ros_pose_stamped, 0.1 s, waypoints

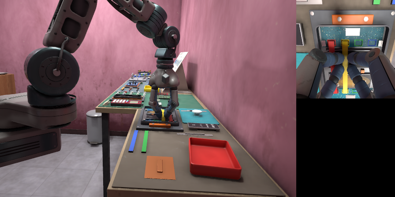R 481 -195 36, 1 0 -100, -3 100 0, 15, tips 0 -17 157, 18 0 157, 0 17 157, -17 0 157. Base. Camera -26 -689 240, 64 74 -21, 76 -65 3
pose: {position: {x: 0.4807, y: -0.1951, z: 0.0359}, orientation: {x: -0.013, y: 1.000, z: -0.001, w: 0.003}}
gripper: {position: 0.0152}
thumb: {thumb_x: 0.0000, thumb_y: -0.0168, thumb_z: 0.1573}
index: {index_x: 0.0178, index_y: 0.0000, index_z: 0.1571}
middle: {middle_x: 0.0000, middle_y: 0.0175, middle_z: 0.1571}
ring: {ring_x: -0.0171, ring_y: 0.0000, ring_z: 0.1573}
base: {forward: 0.0000, left: 0.0000, turn_left: 0.000}

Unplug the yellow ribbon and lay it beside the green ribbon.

pose: {position: {x: 0.4797, y: -0.1950, z: 0.0310}, orientation: {x: -0.014, y: 1.000, z: 0.000, w: -0.002}}
gripper: {position: 0.0055}
thumb: {thumb_x: 0.0000, thumb_y: -0.0118, thumb_z: 0.1573}
index: {index_x: 0.0127, index_y: 0.0000, index_z: 0.1570}
middle: {middle_x: 0.0000, middle_y: 0.0124, middle_z: 0.1570}
ring: {ring_x: -0.0121, ring_y: 0.0000, ring_z: 0.1573}
base: {forward: 0.0002, left: 0.0000, turn_left: 0.000}
